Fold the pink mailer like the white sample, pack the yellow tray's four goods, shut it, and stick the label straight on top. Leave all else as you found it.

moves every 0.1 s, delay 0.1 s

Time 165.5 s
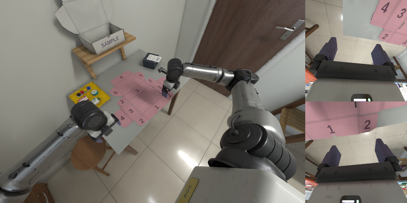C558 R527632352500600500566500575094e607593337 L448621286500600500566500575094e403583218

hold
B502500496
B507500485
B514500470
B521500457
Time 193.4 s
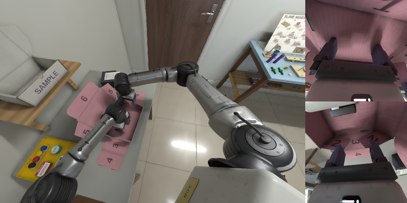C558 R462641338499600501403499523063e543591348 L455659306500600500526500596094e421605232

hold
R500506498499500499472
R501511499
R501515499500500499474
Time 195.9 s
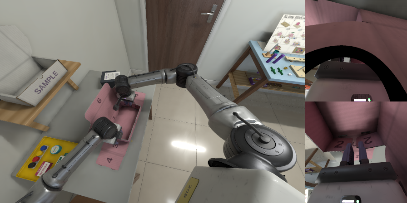C558 R462645338500600501403500523016e542593348 L448655285500600500525500597051e408604214

hold
hold
L500500499500500500460
L500500499500500500460
L500500499500500500460
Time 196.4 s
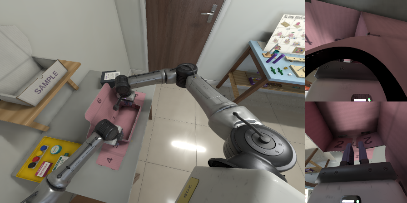C558 R462645338500600501403500523016e542593348 L448659285500600500526500597051e408606213

L500500499500500500460
L500500499500500500460
hold
hold
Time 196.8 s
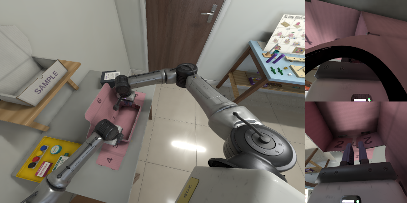C558 R462645338500600501403500523016e542593348 L448659285500600500526500597018e408606213

hold
hold
hold
R500507499 L500501502
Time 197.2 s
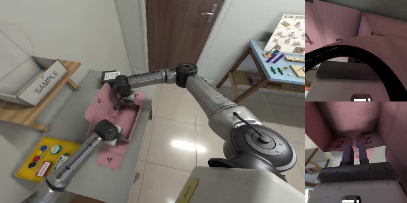C558 R462645339500600501403500523016e542593348 L448659284500600500525500597003e408606213

R500498499 L500503502
R501489499499501500484 L501505502
R503488504499507500500 L501505501
R505492509500514500500
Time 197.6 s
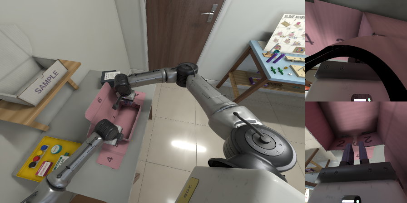C558 R462642338500600500403500525017e543592348 L448659285500600500526500597003e408606214

R506496511500518500500
R506497510500518500500
R507497510500518500500
R507497510500518500500
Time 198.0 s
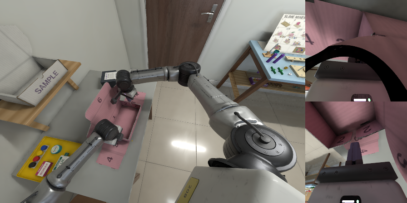C558 R464640342500600500413500549000e545592349 L448659285500600500526500597003e408606214

R507497510500518500500
R506498510500518500500
R506498511500517500500
R507498511500517500500
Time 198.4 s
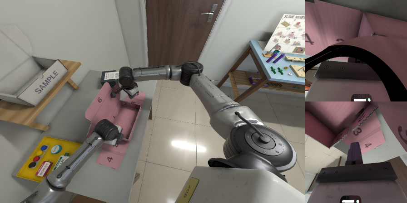C558 R467639347500600500430500571000e548591349 L448659285500600500526500597003e408606214

R507499511500518499500
R506501513500518499500e504498501
R505504515501518500500e504498501
R505506517501518500500
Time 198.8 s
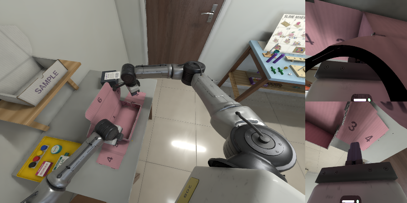C558 R469639352501600500451501587000e551591350 L448659285500600500526500597003e408606214

R504509518500517500500
R504511520500517500500
R504512521500518500500
R504512521500518500500
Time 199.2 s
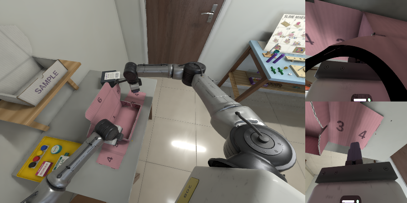C558 R471643360501600500476500597000e552592349 L448659285500600500526500597003e408606214

R503512521500518500500
R503512521501518500500
R504512521501517500500
R504513520500517500500
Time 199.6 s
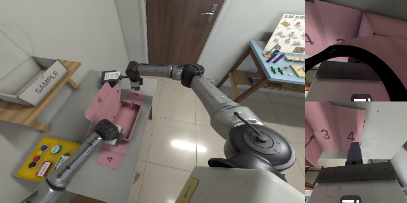C558 R472648369501600500503500600000e551594349 L448659285500600500526500597003e408606214

R503517518500516500500
R502520514501513500500
R501521507501508500500
R501520501
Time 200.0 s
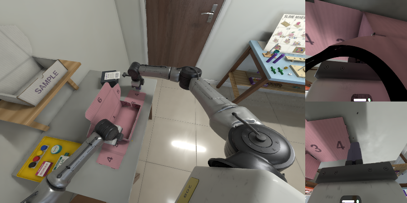C558 R473657376501600500526500597000e548598347 L448659285500600500526500597003e408606214

R501513499
hold
hold
R500502496
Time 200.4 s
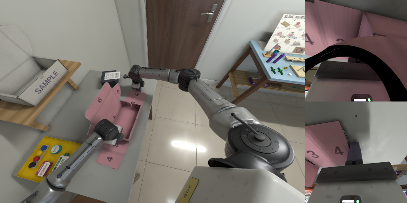C558 R473660376500600500526500597000e548600347 L448659285500600500526500597003e408606214

R499502492e501498501
hold
R500502495499500500500
R500499496496500501500
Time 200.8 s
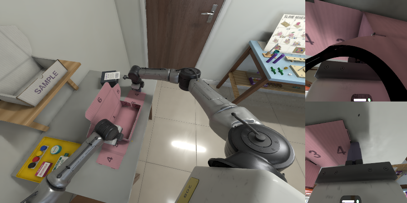C558 R473660375500600501526499596000e548599347 L448659285500600500526500597003e408606213

R499496496491499502500
R499491495487499504500
R499488494483500504500
R498487492482500504500
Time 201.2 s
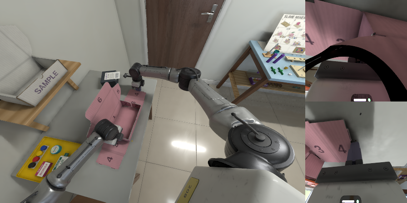C558 R473657374496599487526514596000e548599347 L448659285500600500526500597003e408606213

R497488489481499505540
R496491487481499505540
R496496486482500505540
R496501484485500504540
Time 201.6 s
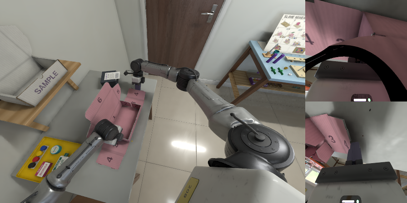C558 R472652372490592461524540588000e546599346 L448659285500600500526500597003e408606213

R496503484489500503540
R497494489494500502540
R498484492497500501540
R497478487499499500540
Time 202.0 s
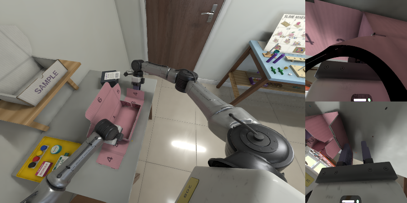C558 R471650367486585449523553582033e544601345 L448659285500600500526500597003e408606214

R495476479500499500540
R493478473500500500533e511493504
R493482470
R492489467
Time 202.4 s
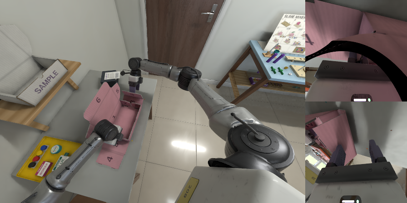C558 R468641358487585449522552582070e548599347 L448658285500600501526499597003e408606213

R491497463
R490503459
R490508458500500500490
R492515466
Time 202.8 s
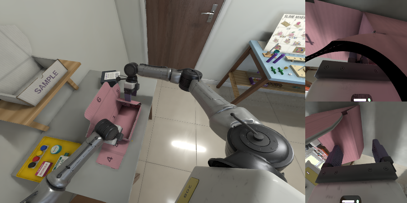C558 R463640339487585449523553582080e549602346 L448658285500600500526500597003e408606214

R495521477502499499478
R498526487508499498500
R500528495514500497468
R501522501516500496500
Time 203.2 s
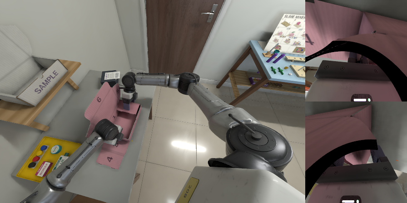C558 R462649333488589456523545586066e548605345 L448658285500600500526500597003e408606214

R502515503517500495475
R502510505518500495500e494492502
R502509504518500495490
R502507503518500495490
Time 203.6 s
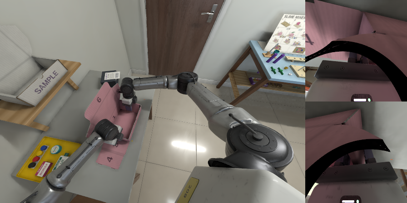C558 R462655335495598481526520595034e546604345 L448659285500600500526500597003e408606214

R502505504517500496466
R502503503510500497500
R501502502
R501501500
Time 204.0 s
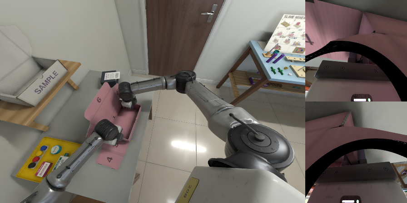C558 R463656337500600501526499596009e544602345 L448659285500600500526500597003e408606213

R501500500
R501499501
R501498501
hold
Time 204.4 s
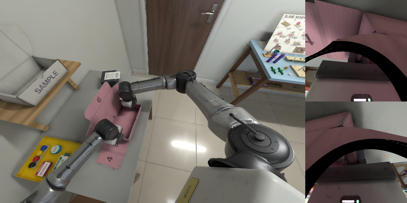C558 R463656338500600500526500597009e544602345 L448659285500600500526500597003e408606214

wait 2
R501501501500500500507
R501503501
R501506501
R501508500
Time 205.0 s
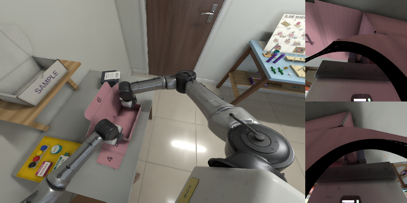C558 R463656338500600500526500597009e544602345 L448659285500600500526500597003e408606214

R501511500
R501514500
R502515500
R502516500
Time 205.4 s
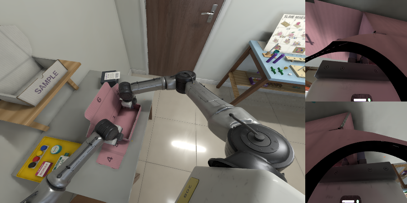C558 R463657338500600500526500597010e544602345 L448659285500600500526500597003e408606214

hold
hold
hold
R501500499500500500500
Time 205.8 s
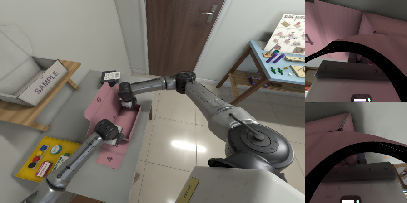C558 R462657338500600500526500597009e544603345 L448659285500600500526500597003e408606214

hold
hold
hold
hold
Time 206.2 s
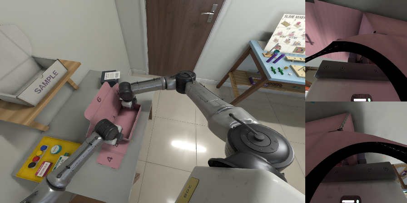C558 R463657338500600500526500597009e544603345 L448659285500600500526500597003e408606214

R500500499500500500510
R500501499500500500504
R500502499
R501509500
R502515500500500499500
R503516500
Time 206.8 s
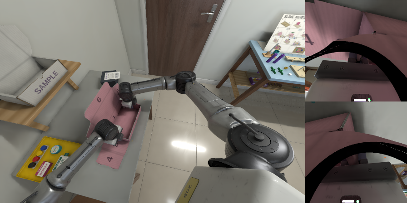C558 R462657338500600500526500597017e544603345 L448659285500600500526500597003e408606214

hold
hold
R502505500
R502497501500500500487
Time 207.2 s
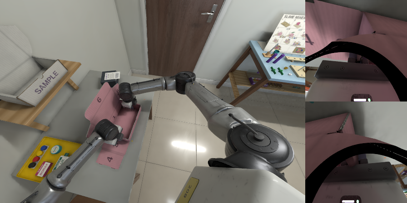C558 R463658338500600500526500597013e543603344 L448659285500600500526500597003e408606214

R502496501
hold
hold
hold
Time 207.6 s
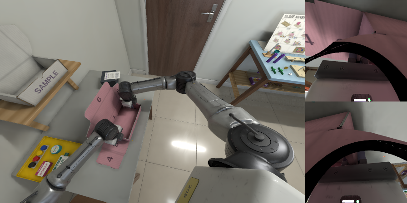C558 R463656338500600500526500597009e544602345 L448659285500600500526500597003e408606214

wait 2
R501499501
R501498501
R501497501
R501497501
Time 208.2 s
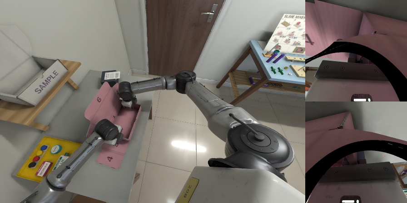C558 R463656338500600500526499597009e544602345 L448659285500600501526499597003e408606214

hold
hold
R501501501499500500507
R501504501
R501506501
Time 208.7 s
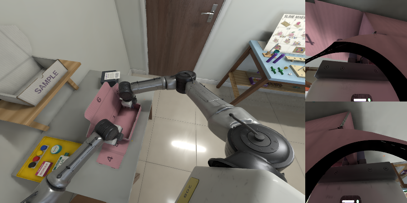C558 R463656338500600500526500597009e544602345 L448659285500600501526499597003e408606214

R501507501
R501510500
R501512500
R501515500
R501516500
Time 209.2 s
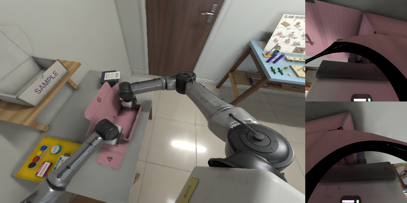C558 R463657338500600500526500597010e544603345 L448659285500600500526500597003e408606214

R502518500
R502519500
hold
hold
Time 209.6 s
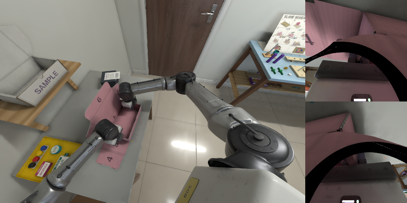C558 R463658338500600500526500597010e544603344 L448659285500600500526500597003e408606214

R502518500
hold
hold
hold
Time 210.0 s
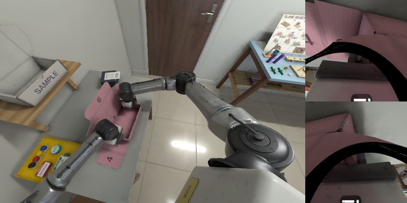C558 R463658338500600500526500597009e544603344 L448659285500600500526500597003e408606214

hold
hold
hold
R502519499500500499508
